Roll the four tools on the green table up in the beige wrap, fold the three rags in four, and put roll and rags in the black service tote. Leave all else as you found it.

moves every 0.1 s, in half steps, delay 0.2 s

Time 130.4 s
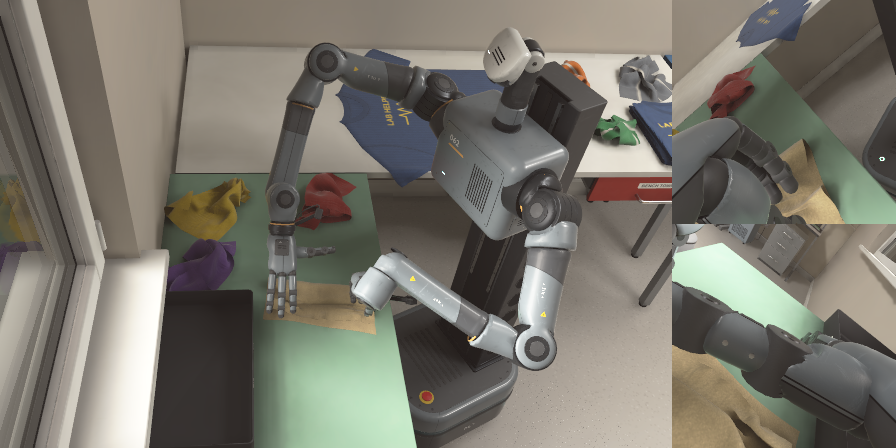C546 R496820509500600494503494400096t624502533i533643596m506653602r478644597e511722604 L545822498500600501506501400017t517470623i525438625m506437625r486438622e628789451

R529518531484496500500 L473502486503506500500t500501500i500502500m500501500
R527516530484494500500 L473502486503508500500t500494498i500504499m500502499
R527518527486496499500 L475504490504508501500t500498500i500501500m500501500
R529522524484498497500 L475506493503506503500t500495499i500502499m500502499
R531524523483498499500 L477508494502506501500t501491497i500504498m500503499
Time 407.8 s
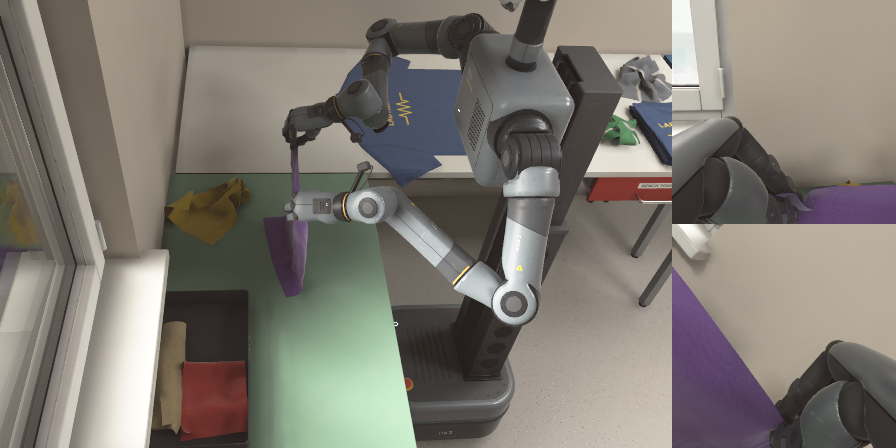C546 R496767581470593522405473485000t515541623i524549624m506549625r487547621e555736663 L501767526467573559594522526000t515459623i524451625m506451624r487452621e615761459

R536534504 L534534502499502494500
R535534505499500494500 L534534502499504494500
R533534504499500494500 L534536502
R534534502499502494500e510508503 L534536502500504497500
R534534502501502496500 L534534502501504496500
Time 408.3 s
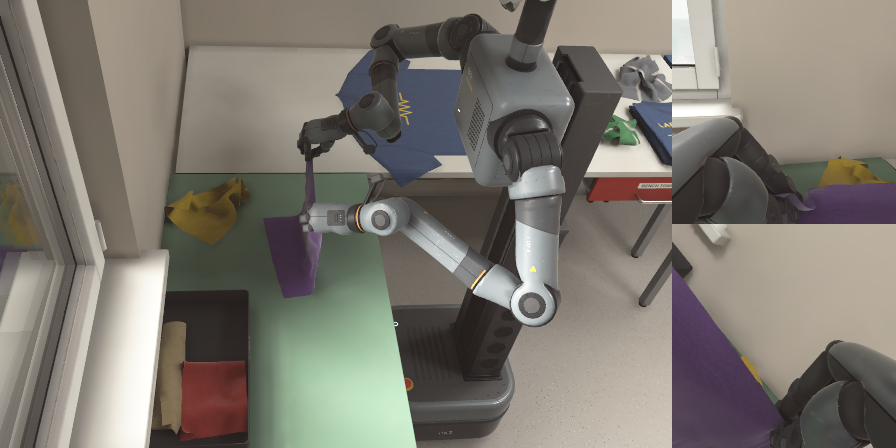C546 R505776582474594523404477485000t515541623i524549624m506549625r487547621e559741664 L510776526471574560595518524000t515459623i524451625m506451624r487452621e625760459

R533534504502502494500 L534534502501504496500
R533534504501502493500 L534536502501502496500
R533534504 L534536502499502494500
R534536502501500496500 L533534504501504496500
R534534502501502496500 L533534504500504497500
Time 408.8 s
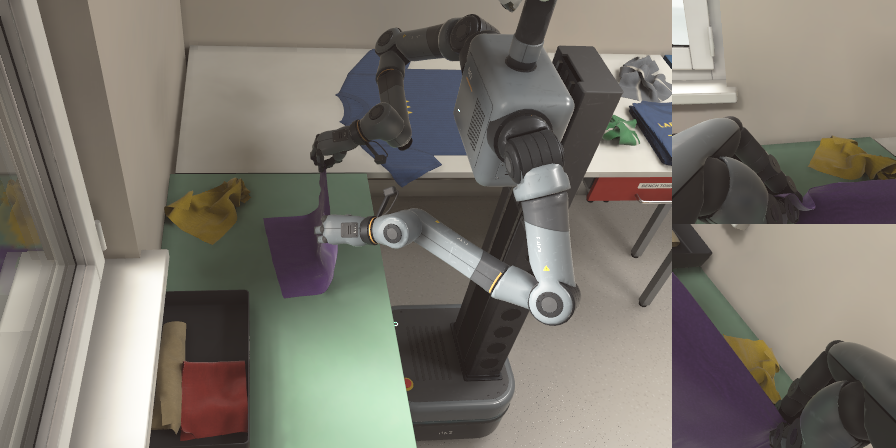C546 R515786583479595524402482487000t515541623i524549624m506549625r487547621e562744665 L520786527476575561597514521000t515458623i524451625m506451624r487452621e635759460

R533534504499502494500 L533534501500504497500
R524526502 L526526500500502497500
R517518501501500496500 L517518501500502497500e508492496
Le501494496
R502502501
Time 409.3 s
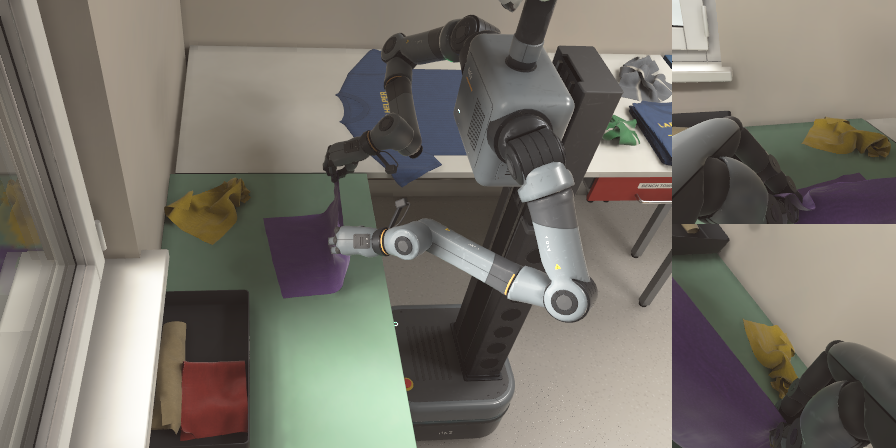C546 R524795584483596524402486488000t515541623i524549624m506549625r487547621e567748666 L529795528480576562598512518000t515458623i524451625m506451624r487452621e642757461

L500500500
R500500500
hold
hold
hold
